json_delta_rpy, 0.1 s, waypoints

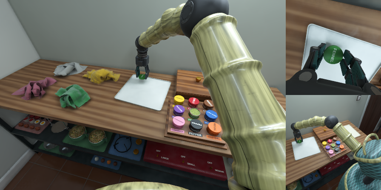R 928 22 883, 1 0 -100, -33 -95 0, 55. Base. Head 1 41. Camera 134 1 1382, 75 2 -66, 2 -100 0

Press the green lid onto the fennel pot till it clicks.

{"arm": {"position": {"x": -58.2, "y": -48.5, "z": 10.1}, "rotation": {"roll": -0.5, "pitch": 0.4, "yaw": -0.8}, "grip": 0.41}, "head": {"pan": -0.4, "tilt": -0.1}}
